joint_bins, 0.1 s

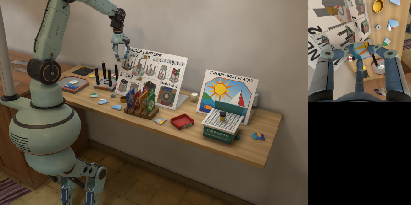R joints 13 16 101 2 56 -144, 457 -104 226, 0 0 -100, -64 77 0, 42, tips 0 -29 146, 25 15 146, -25 14 146. Torso joints 285. Base. Camera -872 -1035 848, 76 40 -51, 46 -89 -2

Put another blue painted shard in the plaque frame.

128 128 128 128 128 128 49 128 128 128 128 128 128 128 128 128 128 129 138 128
